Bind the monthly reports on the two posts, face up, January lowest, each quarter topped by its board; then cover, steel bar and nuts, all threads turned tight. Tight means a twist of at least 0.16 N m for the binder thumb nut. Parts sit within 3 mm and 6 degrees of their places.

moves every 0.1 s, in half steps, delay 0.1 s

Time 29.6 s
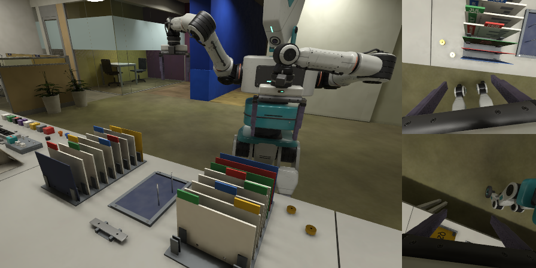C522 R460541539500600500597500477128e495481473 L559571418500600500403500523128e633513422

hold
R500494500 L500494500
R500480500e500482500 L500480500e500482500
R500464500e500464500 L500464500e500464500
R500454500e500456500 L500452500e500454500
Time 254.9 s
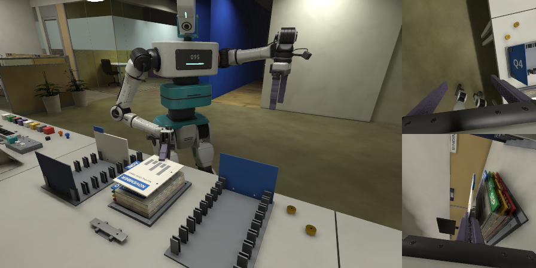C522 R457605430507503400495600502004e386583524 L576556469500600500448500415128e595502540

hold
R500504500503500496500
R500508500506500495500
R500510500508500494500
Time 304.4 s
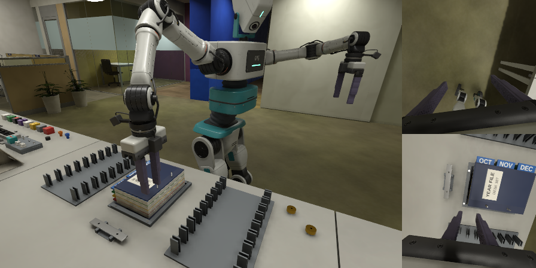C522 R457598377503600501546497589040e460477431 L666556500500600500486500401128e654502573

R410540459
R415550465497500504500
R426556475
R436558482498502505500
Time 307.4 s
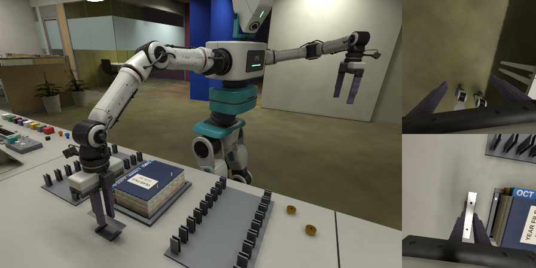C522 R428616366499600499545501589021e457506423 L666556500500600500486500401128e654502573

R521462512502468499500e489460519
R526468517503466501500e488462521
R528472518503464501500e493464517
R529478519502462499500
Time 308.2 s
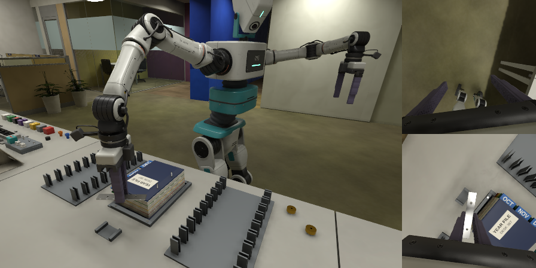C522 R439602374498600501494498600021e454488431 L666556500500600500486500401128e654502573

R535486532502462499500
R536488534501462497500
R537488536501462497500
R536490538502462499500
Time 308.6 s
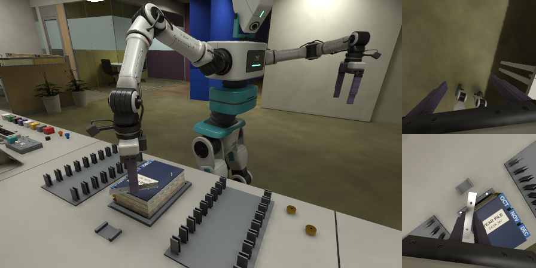C522 R447599381498600502466498594021e454481435 L666556500500600500486500401128e654502573

R536490538502464499500
R534492539499464498500
R535494541499462498500
R533498542499462498500
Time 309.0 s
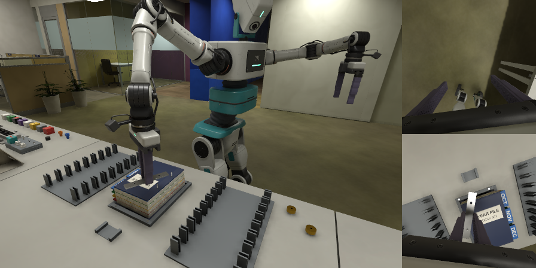C522 R455597389498600501441498581021e454475440 L666556500500600500486500401128e654502573

R531502538499464498500
R529506537499466498500e494492516
R526512536502466499500e494496512
R519520531502470499500
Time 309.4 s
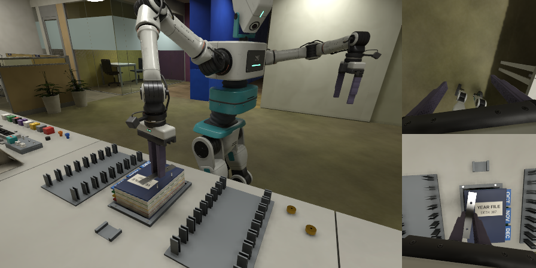C522 R462598398499600500421499562021e454471444 L666556500500600500486500401128e654502573

R514526524499478498500
R510520515499488498500
hold
hold
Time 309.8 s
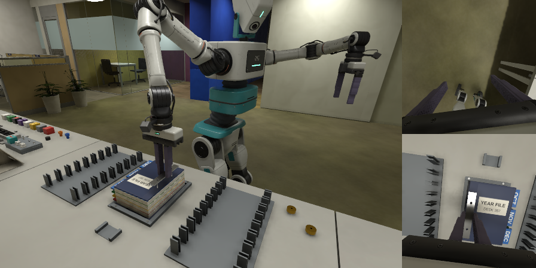C522 R465602403500600500412500547021e453472443 L666556500500600500486500401128e654502573

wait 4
R497498499
hold
R498500501
hold
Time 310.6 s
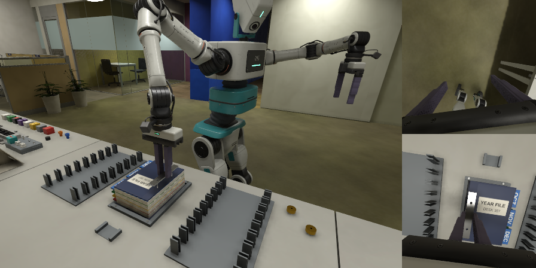C522 R465602403500600500412500547021e453472443 L666556500500600500486500401128e654502573

hold
R501504502
R499510503
R499512503
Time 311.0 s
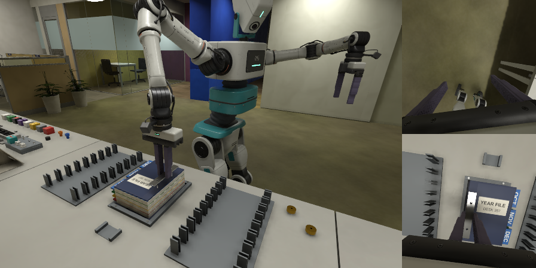C522 R465603403500600500412500547021e453472443 L666556500500600500486500401128e654502573

R500510500
R500508500
R500508500
R500506500
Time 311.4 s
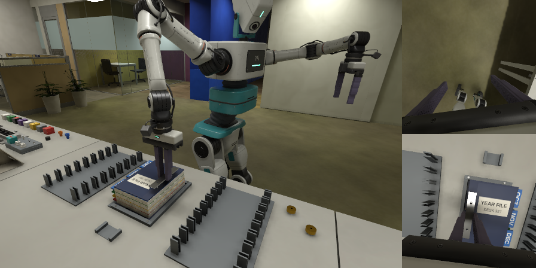C522 R465605404500600500412500547021e454474441 L666556500500600500486500401128e654502573

hold
R500500500
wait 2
R500506500
R500512500
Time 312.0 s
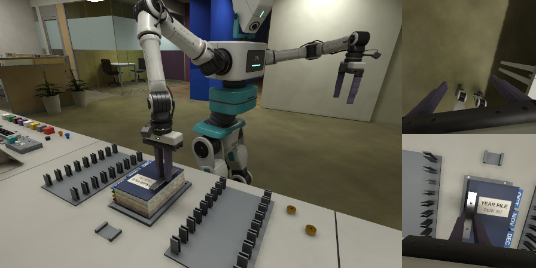C522 R465606404500600500412500547021e454474441 L666556500500600500486500401128e654502573

R500516500
R500514500501500502511
R500508500
R500502500500500500500
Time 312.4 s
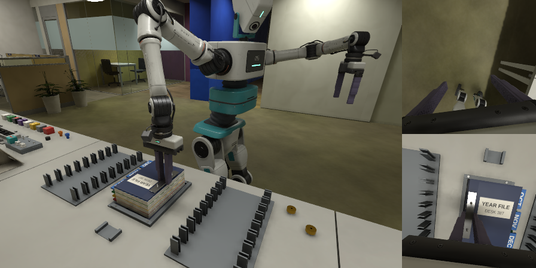C522 R465609404499600500412499547021e454476439 L666556500500600500486500401128e654502573

hold
R500496500
R500472500
R505448497499500498514
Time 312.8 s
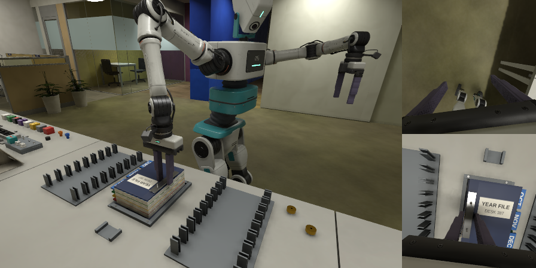C522 R465609404500600500412499547032e454476438 L666556500500600500486500401128e654502573

R536450487500494491500
R570468475500488482500
R592488465502482477500
R602498463502478472500e474554483
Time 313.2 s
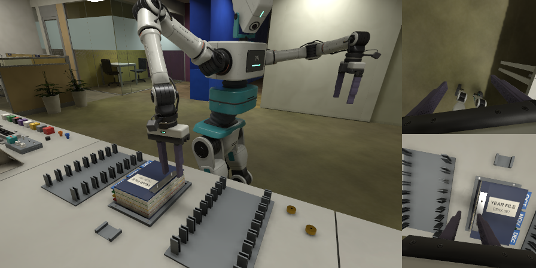C522 R475599400508600500409507542046e452473444 L666556500500600500486500401128e654502573

R606502463502476472500e480566472
R608506462503472474500
R606510463502470477500
R604510464501468479500
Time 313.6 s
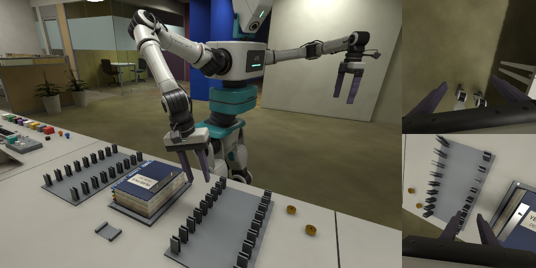C522 R495600393525597506406523526046e449486438 L666556500500600500486500401128e654502573

R603508464499466485500
R601508465498466487500
R601508465497464493500
R600508468494464496500
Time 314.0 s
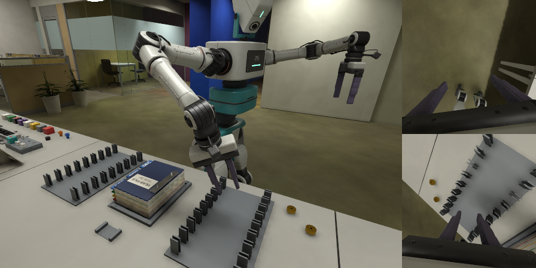C522 R521602384535593515406535499046e454501426 L666556500500600500486500401128e654502573

R598510469492464502500
R598510469489466505500
R598512469487468510500
R599516471485470514500e604566462
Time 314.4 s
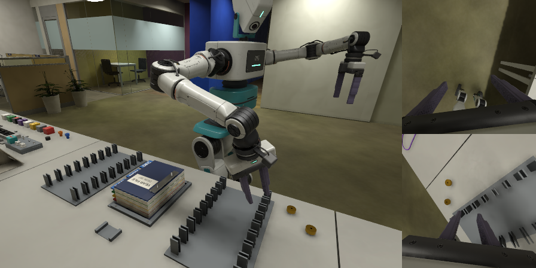C522 R542604377528594519410532472046e467521415 L666556500500600500486500401128e654502573

R597526471482472518500
R594534475481474520500
R591544481481478520500
R587548483480482518500
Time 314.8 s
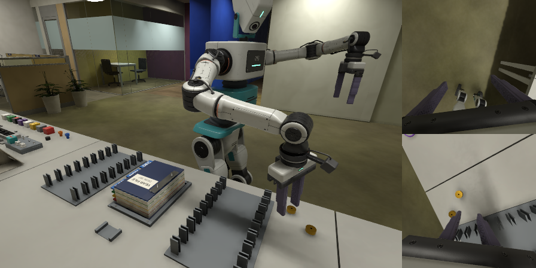C522 R563610372511599511415516450046e492534409 L666556500500600500486500401128e654502573

R579548489484486517500
R565542493486490513500
R538526495490494507500
hold
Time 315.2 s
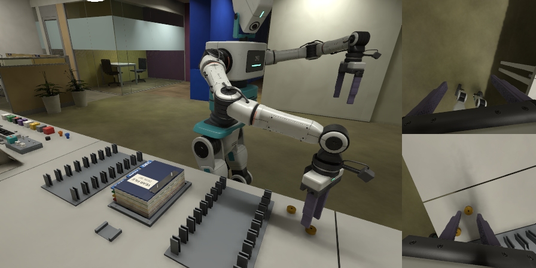C522 R579620370499600501419500441046e516539410 L666556500500600500486500401128e654502573

hold
R498502501
hold
hold
hold
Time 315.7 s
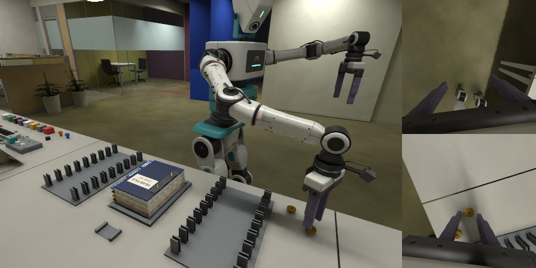C522 R579620370499600500419499441046e518540410 L666556500500600500486500401128e654502573

R501520497
R502540495
R500540496
R499528498499500498500
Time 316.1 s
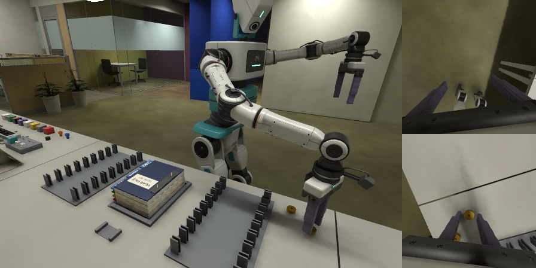C522 R580624369499600500419499441046e520541411 L666556500500600500486500401128e654502573

R500514500
hold
hold
R500500500500500500460
R500500500500500500460
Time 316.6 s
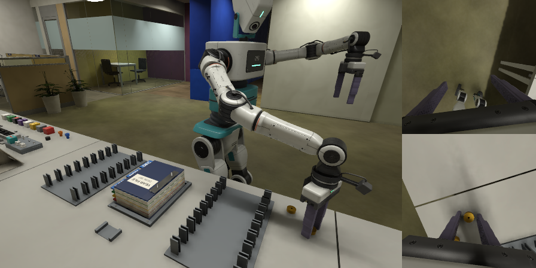C522 R579628369500600500419500441046e520543412 L666556500500600500486500401128e654502573

R500500500500500500460
hold
hold
R500500500500500500469
R500494500
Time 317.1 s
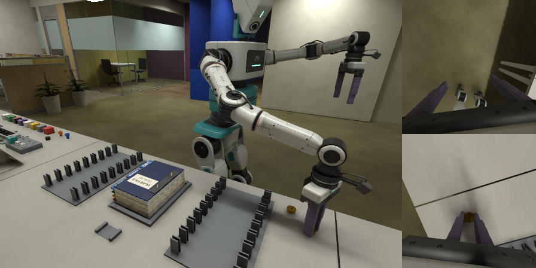C522 R580628369500600500420500441027e520543412 L666556500500600500486500401128e654502573

R500466500
R497436499
R479432499501490502500
R458446500503478501500
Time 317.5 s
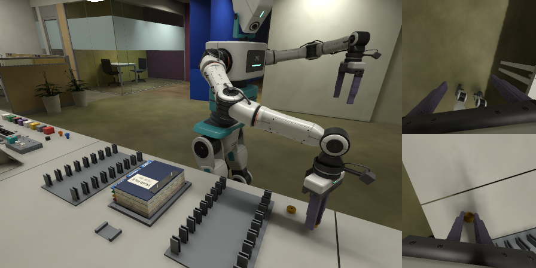C522 R579619369500600499420500440027e518540410 L666556500500600500486500401128e654502573

R437460499503470501500
R421468498503466501500
R411474498505464502500
R404480499505462502500
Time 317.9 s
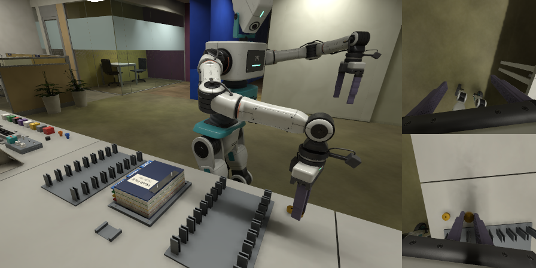C522 R564611368499600500436500423027e504535408 L666556500500600500486500401128e654502573

R398486500504462500500
R395488503504464500500
R393488507504464500500
R393490509504462498500
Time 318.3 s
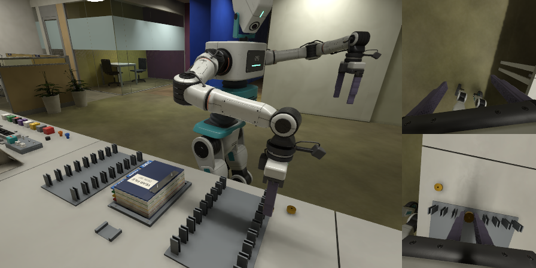C522 R542607369498600503460502408027e485529409 L666556500500600500486500401128e654502573

R395490512504462498500
R394488515504462498500
R396488519502462499500
R398486522502462499500
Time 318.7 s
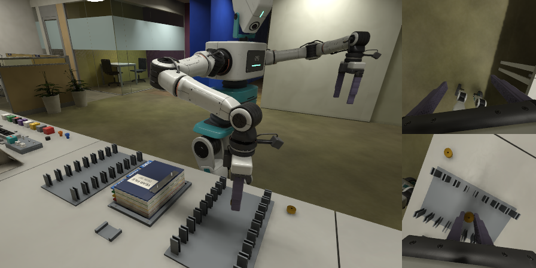C522 R518605371499600504488504401027e467519415 L666556500500600500486500401128e654502573

R397486527501462497500
R399484530501462497500
R399482535501462497500
R403482537499462498500e455444559
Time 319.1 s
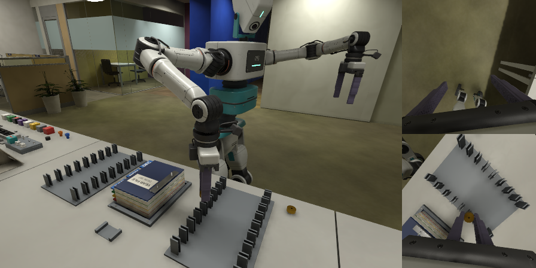C522 R496602377499600504517504402027e454505425 L666556500500600500486500401128e654502573

R403484542497464499500e458450564
R406486545496464497500e463454566
R409492546497464499500e467460566
R415498545498466501500e473472559
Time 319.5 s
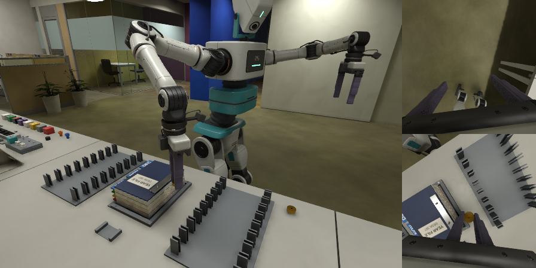C522 R475598386501600502543501410027e444493439 L666556500500600500486500401128e654502573

R427510541498470501500
R439518535498476501500
R466514521498486501500
hold
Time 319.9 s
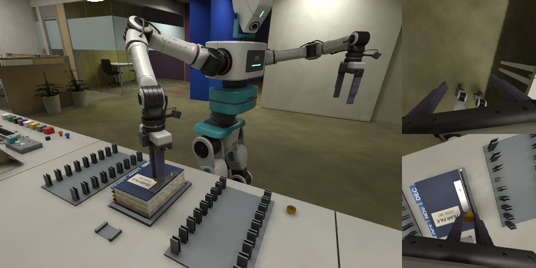C522 R460601395500600500561500420027e439489451 L666556500500600500486500401128e654502573

hold
hold
hold
R499506498
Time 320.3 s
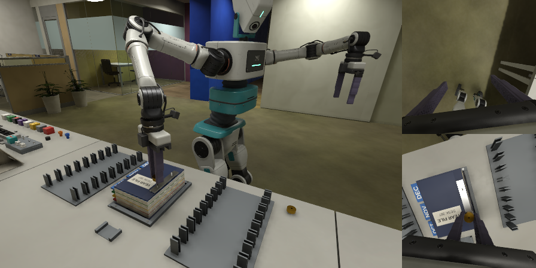C522 R460601395500600500561500421027e439488451 L666556500500600500486500401128e654502573

R499512498
R499514498
R500510500
R500510500
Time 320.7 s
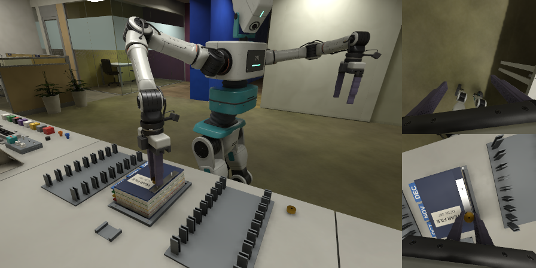C522 R460603395500600500561500421027e439489450 L666556500500600500486500401128e654502573

R500510500
R500506500
hold
hold
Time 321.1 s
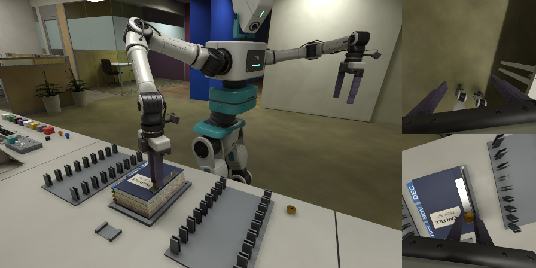C522 R460605395500600500561500421027e440490449 L666556500500600500486500401128e654502573

R500502500
R500506500
R500508500
R500508500500508500500
R500504500500544500500
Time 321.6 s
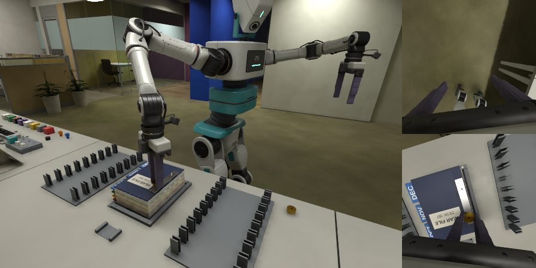C522 R460606395500600500561500420027e440490449 L666556500500600500486500401128e654502573

R500504500500582500500
R500504500500600500500e507494492
R500504500500604500500
R500504500500604500500
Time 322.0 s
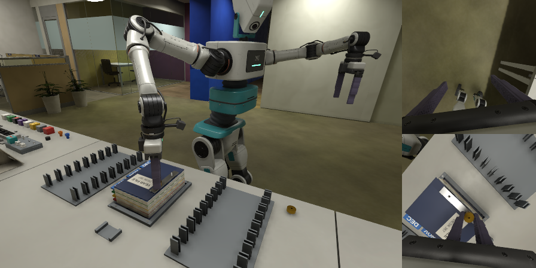C522 R460606395500600500505500400027e441489447 L666557500500600500486500401128e654502573

R500504500500604500500
R500504500500604500500
R500504500500604500500e509490491
R500502500500604500500
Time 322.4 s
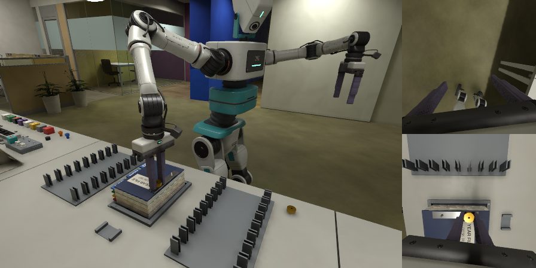C522 R460606394500600500433500425027e444486445 L666556500500600500486500401128e654502573

R500502500500604500500
R500502500500604500500
R500502500499604498500
R501502502499604498500
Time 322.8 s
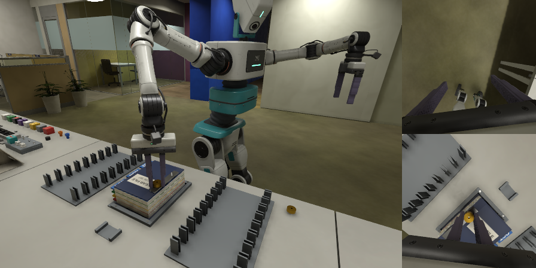C522 R460606394500600500400500494027e447483442 L666556500500600500486500401128e654502573

R501502502500604500500e517490485
R501502502500604500500
R501502502500602500500
R501502502500602500500
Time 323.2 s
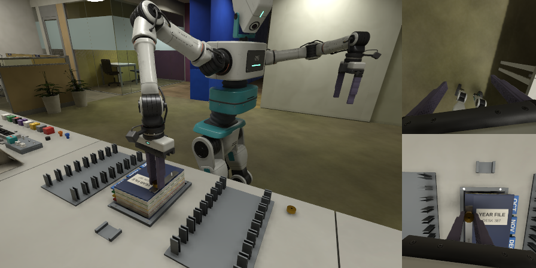C522 R460606394499600500425500566027e451479440 L666556500500600500486500401128e654502573

R501502502499604498500
R503502501499604498500
R503502501500604500500
R503502501500602500500e523494483
